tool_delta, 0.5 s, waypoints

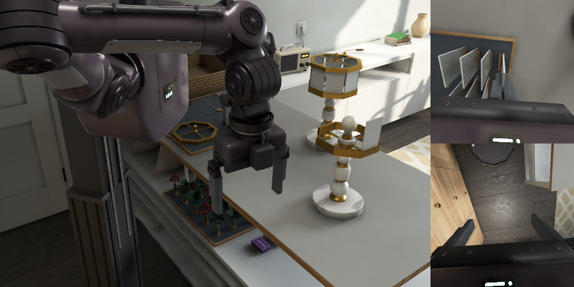R 53 433 607, 0 100 0, 88 0 47, 110. L 182 729 1687, 0 100 0, 56 0 -83, 2. Base. Camera 1594, 0 48 88, 100 1 0

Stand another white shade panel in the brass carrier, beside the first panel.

R500500500 L440627381500496517498 B500500500
